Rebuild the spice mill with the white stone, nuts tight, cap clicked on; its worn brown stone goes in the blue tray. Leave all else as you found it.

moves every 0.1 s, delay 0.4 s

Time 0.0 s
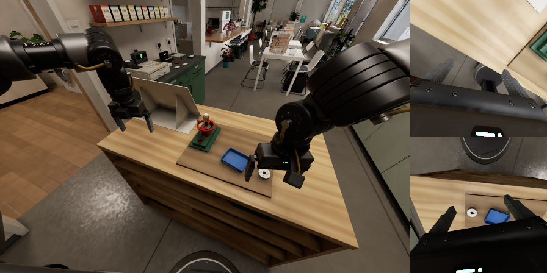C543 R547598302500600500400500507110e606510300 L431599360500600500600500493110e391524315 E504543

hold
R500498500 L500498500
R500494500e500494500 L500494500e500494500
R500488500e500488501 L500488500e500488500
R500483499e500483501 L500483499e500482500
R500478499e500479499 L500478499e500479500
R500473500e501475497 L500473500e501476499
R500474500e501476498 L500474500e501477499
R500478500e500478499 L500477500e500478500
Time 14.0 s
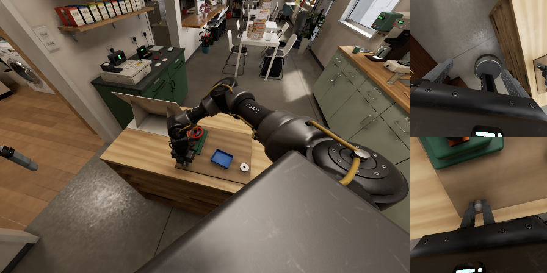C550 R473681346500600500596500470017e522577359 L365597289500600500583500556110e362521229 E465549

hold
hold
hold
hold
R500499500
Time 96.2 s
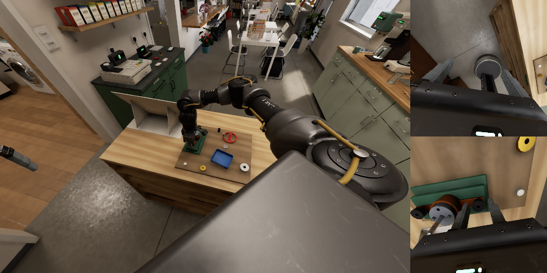C550 R482668372500600500450500413042e537576363 L365597289500600500583500556110e363521229 E465549

R501500499500533500500
R500500500500512500500
hold
hold
R500500500500500500460
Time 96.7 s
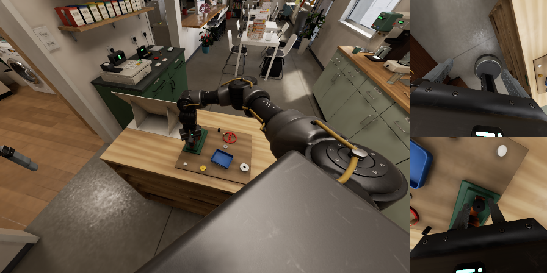C550 R482668372500600500403500475042e537577363 L365597289500600500583500556110e363521229 E465549

R500499500500500500460
R500499500500500500460
R501500500500500500465
hold
hold
R500500499500496500500
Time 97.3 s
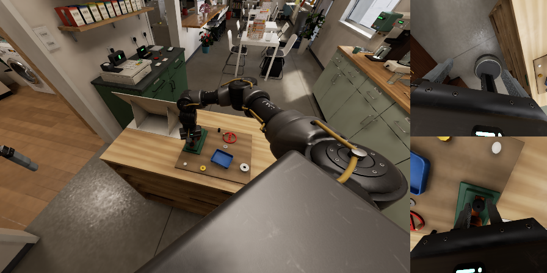C550 R482668372500600500403500477026e537577363 L365597289500600500583500556110e362521229 E465549

R500500499500477500500
R500500499500457500500
R500500499500447500500e496487502
R500500499500445500500
R500500499500445500500
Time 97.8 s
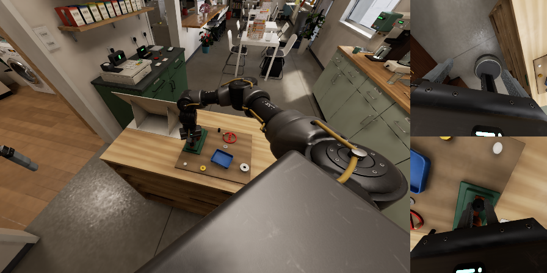C550 R482668372500600500407500464025e537577363 L365597289500600500583500556110e362521229 E465549

R500500500500445500500
R501500500500446500500
R501500500500445500500e493487501
R501500500500445500500
R501500500500445500500
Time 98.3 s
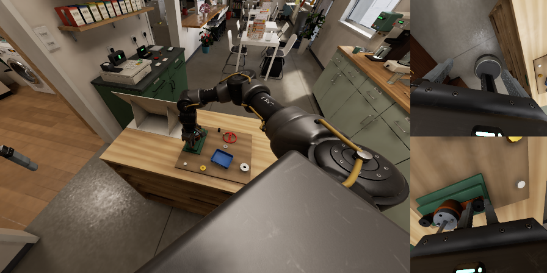C550 R482668372500600500480500402025e535571364 L365597289500600500583500556110e363521229 E465549

R500500500500445500500
R500500500500445500500e492487499
R500500500500445500500
R500500500500445500500
R500500500500444500500e497495499
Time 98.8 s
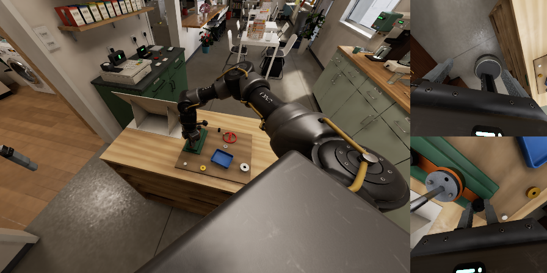C550 R482667372500600500573500431025e533565364 L365597289500600500583500556110e363521229 E465549

R500500500500445500500
R500500500500445500500e498499500
R500500500501445500500e500502501
R500500500500445500500
R500500500500445500500e500501500
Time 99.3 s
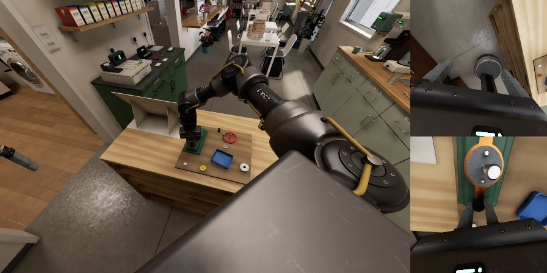C550 R482668372500600500593500536025e530560364 L365597289500600500583500556110e362521229 E465549

R500500500500445500500e501503500
R500500500500445500500e502503500
R500500500500446500500e500501500
R500500500500449500500
R500499500500467500500e499497500
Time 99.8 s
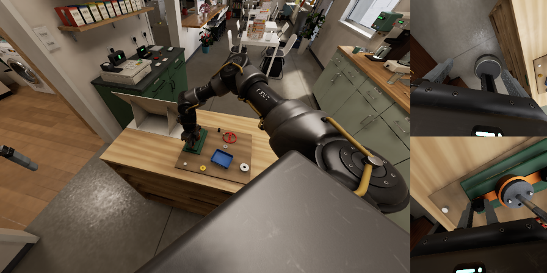C550 R482669372500600500518500598025e530561364 L365598289500600500583500556110e362522229 E465549

R500498499500488500500
R500498500
hold
hold
hold
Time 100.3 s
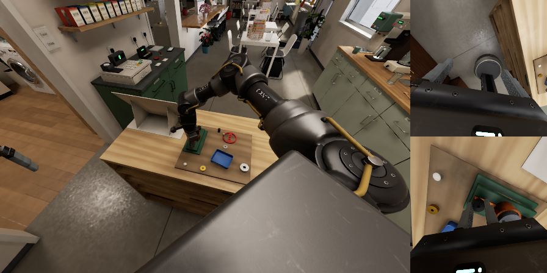C550 R482667372500600500460500592025e530559364 L365597289500600500583500556110e363521229 E465549

R500492500
R500485500500501500500
R500483500500505500500
R500487499500511500500
R500488498500515500500
R499486498500518500500
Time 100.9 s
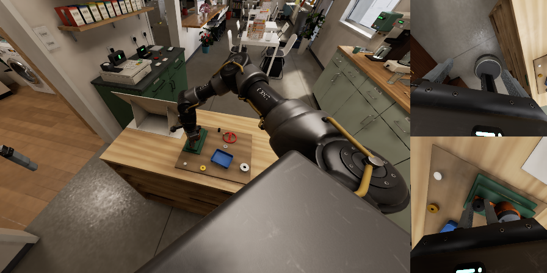C550 R482665372500600500460500592025e531557364 L365597289500600500583500556110e363521229 E465549

R498486496500519500500
R497487494500518500500
R496490491500518500500
R495493489499519500500
R495499488499519500500
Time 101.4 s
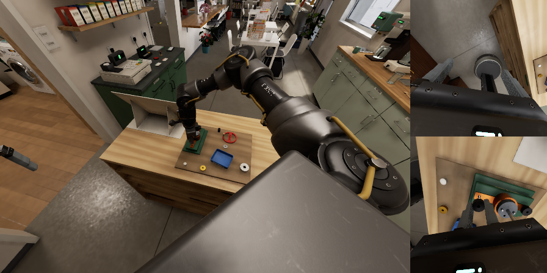C550 R481657372500600500484500599025e533554364 L365597289500600500583500556110e363521229 E465549

R494503488500518500500
R494506488500518500500
R494508489500518500500
R495510490500518500500
R495510491500519500500
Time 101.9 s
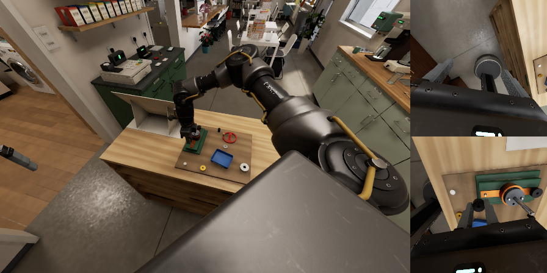C550 R479654367500600500518500598025e532555364 L365597289500600500583500556110e363521229 E465549

R496511492500519500500
R497512493500518500500
R497513493500518500500
R497513494500518500500
R498513494500519500500
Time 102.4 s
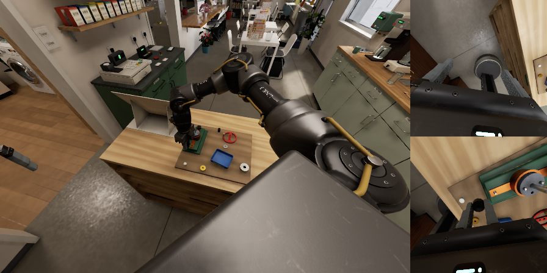C550 R476659361500600500551500586025e529561364 L365597289500600500583500556110e363521229 E465549

R498513495500519500500e496510498
R498514496501518500500
R498514497501518500500
R499514497500517500500
R500512498500516500500
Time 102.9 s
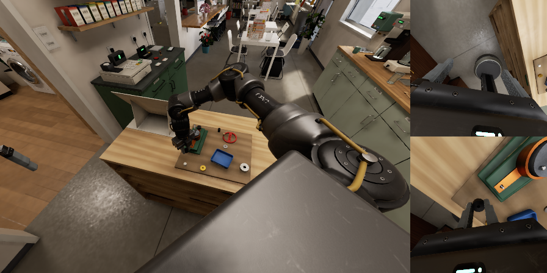C550 R474666358500600500579500561025e527568363 L365597289500600500583500556110e363521229 E465549

R500511498500514501500
R499509499500512501500
R500508500500511500500
R500507500500509500500
R500508500
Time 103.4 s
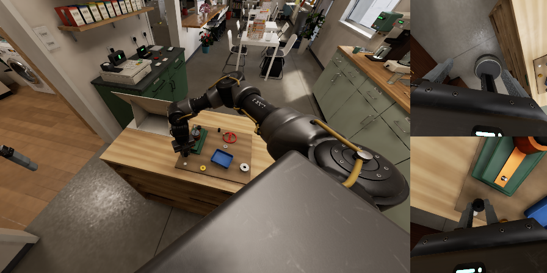C550 R474673356500600500593500537025e527574361 L365597289500600500583500556110e363521229 E465549

R500510500
R500507499
hold
hold
hold
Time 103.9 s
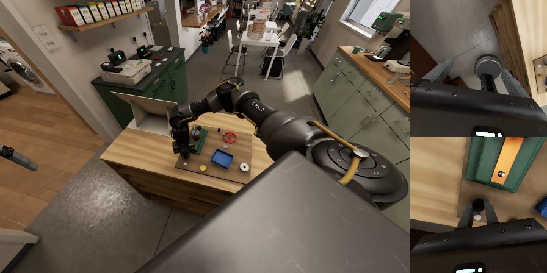C550 R474677356500600500597500522025e526578360 L365597289500600500583500556110e363521229 E465549

R501501500500500500517
hold
hold
hold
R500495500
R500488500
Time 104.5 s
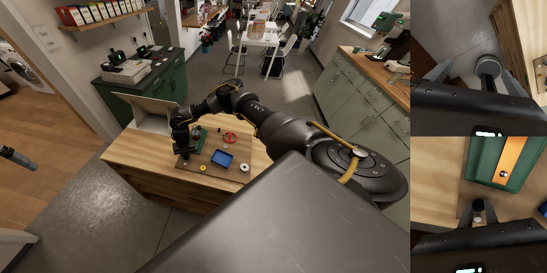C550 R474679356500600500597500523032e526579360 L365597289500600500583500556110e363521229 E465549

R501476504500504500500
R503464510500511500500
R507459520500517500500
R511463531499519499500
R514469540499520499500e514477505
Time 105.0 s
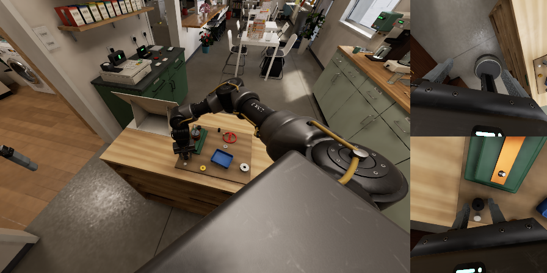C550 R474675356500600500598500522042e528576361 L365597289500600500583500556110e363521229 E465549

R516475545500520500500e511474505
R517482548500520500500e509480503
R518488551500520500500e505490502
R518496550500519500500e500498500
R517503549501519500500
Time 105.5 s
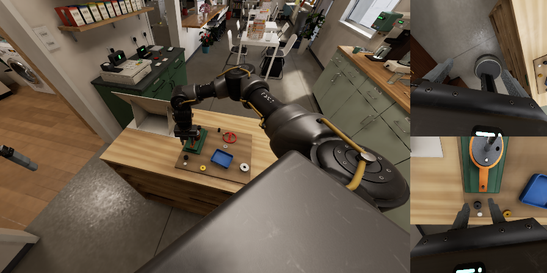C550 R479657371500600500599500490042e535563365 L365597289500600500583500556110e362521229 E465549

R516512543501518500500
R512519535500515500500
R508524525500513500500
R504526514501511499500
R502525506501508499500
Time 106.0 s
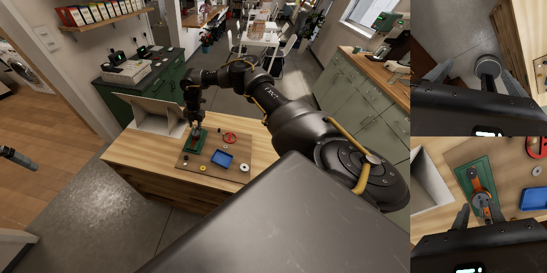C550 R489655399500600500588500453042e534563364 L365597289500600500583500556110e362521229 E465549

R500521501
R500513500
R500506500
hold
hold
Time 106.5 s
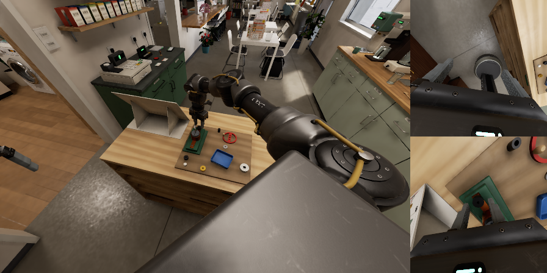C550 R492666407500600499578499438042e524574361 L365597289500600500583500556110e363521229 E465549

hold
R500499500500500500460
R500500500500500500460
R500500500500500500460
R500500499500500500463
hold
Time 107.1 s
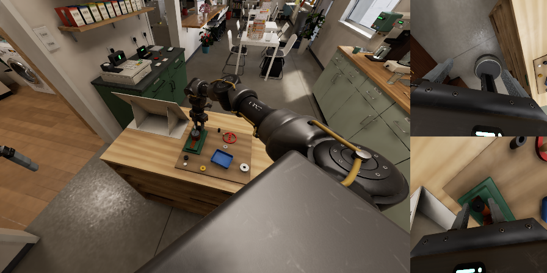C550 R492669407500600500579500438042e524575360 L365597289500600500583500556110e362521229 E465549

hold
R500499500500489500500
R500499500500469500500
R500499500500454500500
R500499500500449500500
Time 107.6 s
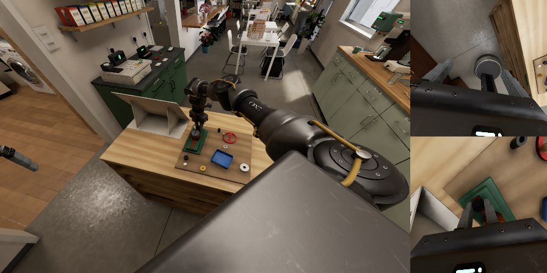C550 R492669407500600500579500438025e524575360 L365597289500600500583500556110e362521229 E465549

R500499499500449500500
R500499499500449500500e503495501
R501499500500449500500
R501499500500449500500e501500500
R501499500500449500500e501503499
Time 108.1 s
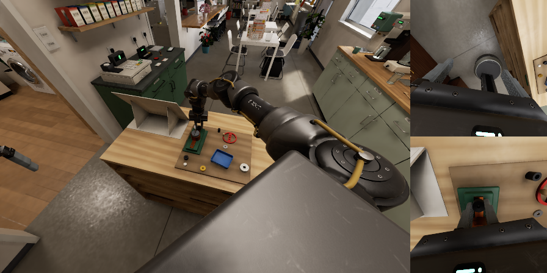C550 R492669407500600500598500520025e524571361 L365597289500600500583500556110e362521229 E465549

R500499500500449500500
R500499500500449500500e500499499
R500499500500449500500e500502499
R500499500500449500500
R501499500500449500500e501499501
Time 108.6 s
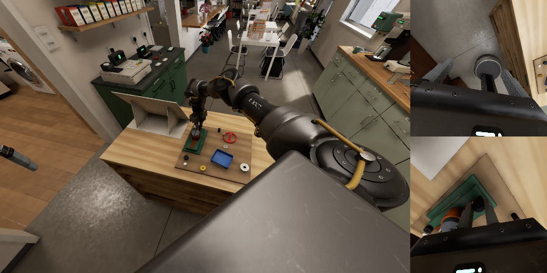C550 R492668407500600500549500587025e524570361 L365597289500600500583500556110e363521229 E465549

R501499500500449500500
R500499500500449500500
R500499500500460500500
R501499500500480500500
hold
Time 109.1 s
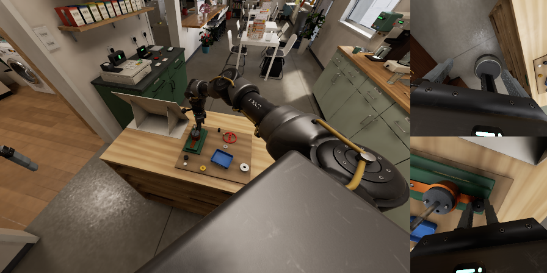C550 R492668407500600500459500591025e525570361 L365597289500600500583500556110e363521229 E465549

hold
hold
R500500500500500500517
hold
hold
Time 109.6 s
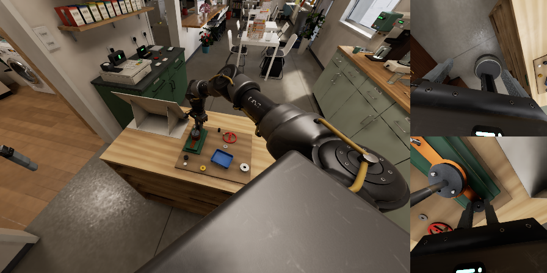C550 R492668407500600500429500570025e525567362 L366597289500600500583500556110e363521229 E465549

hold
R500500499500512500500
R500499499500534500500
R500499500500550500500
R501500500500556500500
R500501500500556500500
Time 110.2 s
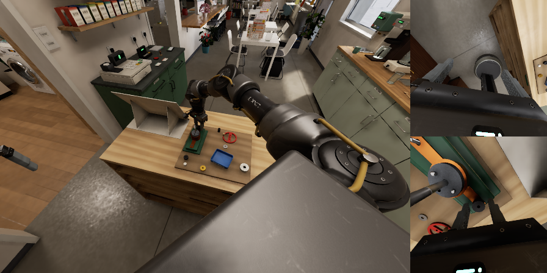C550 R492668407500600500430500571042e524568362 L365597289500600500583500556110e363521229 E465549

R500500500500555500500
R499500499500555500500
R500500499500555500500
R500500500500555500500
R501500500500555500500
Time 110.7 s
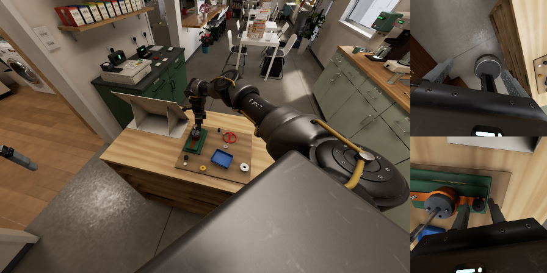C550 R492668407500600500515500599042e524573361 L365597289500600500583500556110e362521229 E465549

R500500500500555500500
R501500500500555500500
R500500500500555500500e499502499
R500500500500555500500
R500499499500556500500e500500501
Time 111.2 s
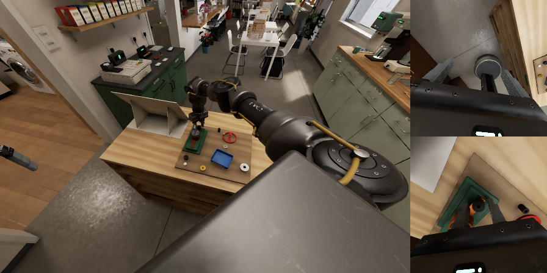C550 R492668407500600500592500538042e523578360 L365597289500600500583500556110e363521229 E465549

R500500499500556500500e501499501
R500500500500555500500e499499501
R500500500500555500500e500500500
R500499500500555500500
R500499500500555500500e499499501
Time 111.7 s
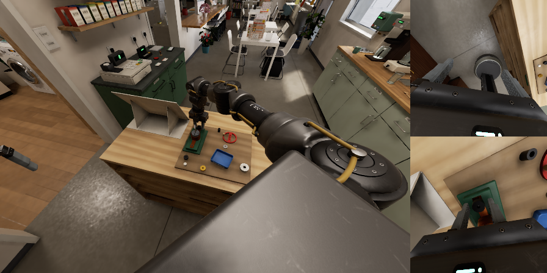C550 R492668407500600500580500440042e523579359 L365597289500600500583500556110e363521229 E465549

R501500499499556500500
R500500500500556500500e499499500
R500501499500556500500
R500500500500555500500e500500500
R501500500500555500500
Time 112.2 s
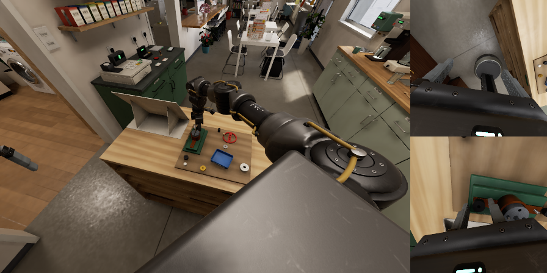C550 R492668407500600500491500400042e522579359 L365597289500600500583500556110e362521229 E465549

R500499500500556500500e500499500
R500500499500556500500
R500499500500555500500e499499500
R500500499500543500500
R500499500500521500500
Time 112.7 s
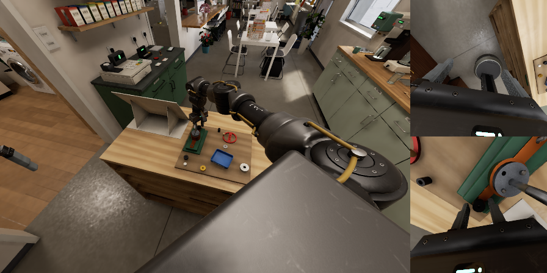C550 R492668407500600500410500457042e522579359 L365597289500600500583500556110e363521229 E465549

hold
hold
R500500500500500500460
R500500500500500500460
R500500499500500500460
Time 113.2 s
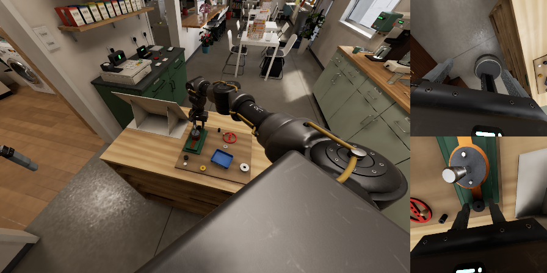C550 R492668407500600500403500525042e522579359 L365597289500600500583500556110e363521229 E465549

R500500499500500500462
hold
hold
R500500500500496500500
R500500500500477500500
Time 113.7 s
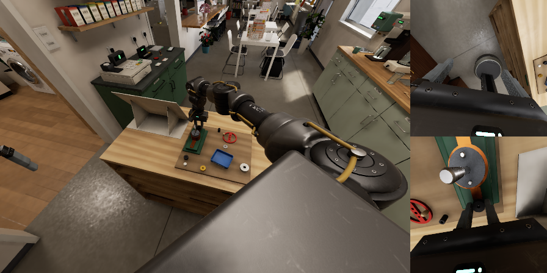C550 R492668407500600500403500525027e522579359 L365597289500600500583500556110e363521229 E465549

R500500500500457500500
R500500500500448500500
R500500500500447500500
R500500500500446500500
R500500500500446500500
R500500500500447500500
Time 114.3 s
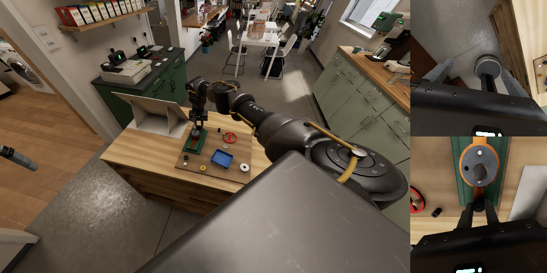C550 R492668407500600500401500483027e523578360 L365597289500600500583500556110e362521229 E465549

R500500500500447500500
R500500500500446500500
R500500500500446500500e502487502
R500500500500446500500
R500500500500446500500e499496501
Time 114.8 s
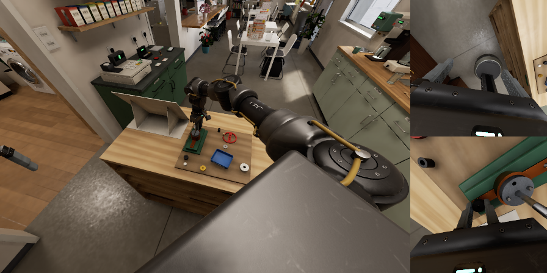C550 R492668407500600500460500408027e524574361 L365597289500600500583500556110e362521229 E465549

R500500500500446500500
R500500500500446500500e499501500
R500500499500446500500e500503500
R500500499500446500500e500503500
R500500499500447500500
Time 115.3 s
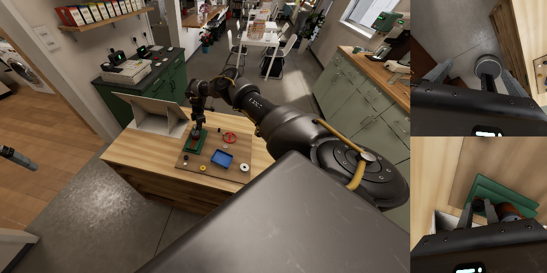C550 R492668407500600500556500417027e525570362 L365597289500600500583500556110e362521229 E465549

R500500499500447500500e499499500
R500500499500446500500e499502500
R500500499500447500500e501502499
R501500499500447500500
R501500500500446500500e501499499
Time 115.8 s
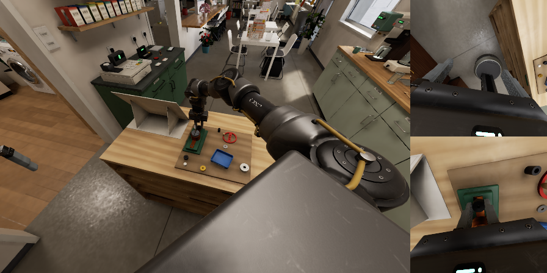C550 R492668407500600500599500512027e525570361 L365597289500600500583500556110e362521229 E465549

R501500500500446500500e500502499
R501500500500446500500e500502499
R500500500500445500500e500500499
R500500500500446500500e501501499
R500500500500446500500
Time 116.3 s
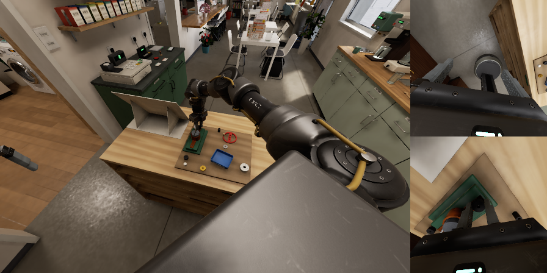C550 R492668407500600500553500585027e525570361 L365597289500600500583500556110e363521229 E465549

R500500500500450500500
R501500500500468500500
hold
hold
hold
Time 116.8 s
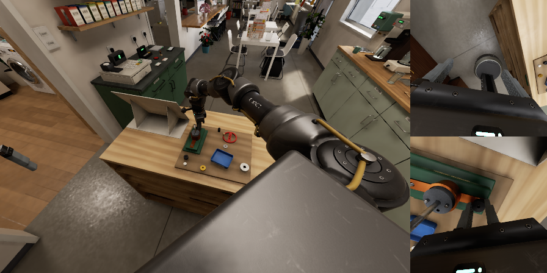C550 R492668407500600500449500586027e524568362 L365596289500600500583500556110e363521229 E465549

R501500500500500500515
hold
hold
hold
hold
hold
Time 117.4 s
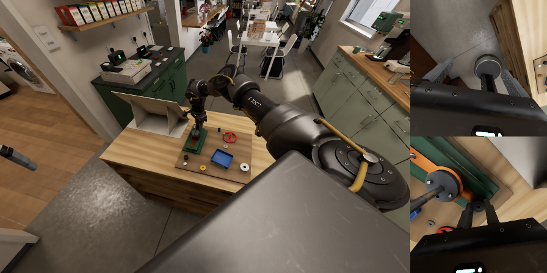C550 R492668407500600500441500581029e524567362 L365596289500600500583500556110e363521229 E465549

R499499500500504500500
R499499500500523500500
R500500500500543500500
R501501499500552500500
R501500499500554500500
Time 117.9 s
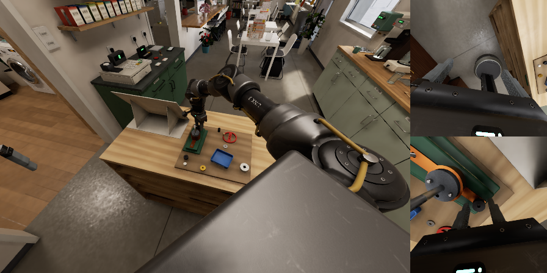C550 R492667407500600500446500584042e524567362 L365596289500600500583500556110e363521229 E465549

R500500500500554500500
R500500500500554500500
R499500500500554500500
R500500500500554500500
R500500499500554500500
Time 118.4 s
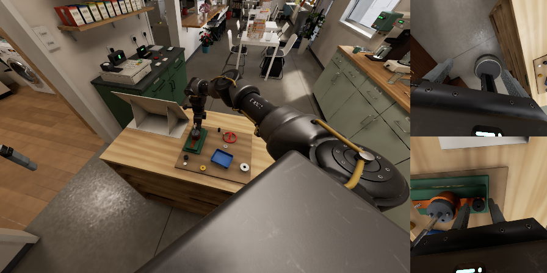C550 R492667407500600500529500596042e525572361 L365596289500600500583500556110e363521229 E465549

R500500499500554500500
R500500500500554500500
R500500500500554500500e495503498
R500499500500554499500e496498498
R500500500500554500500
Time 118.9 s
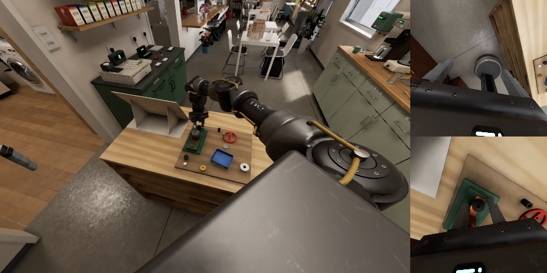C550 R492667407500600500597500526042e524577360 L365596289500600500583500556110e363521229 E465549

R500500499500555500500e500501501
R501500500500554500500
R500500500500554500500e498499500
R501500500500554500500
R500499500500555500500e500499500
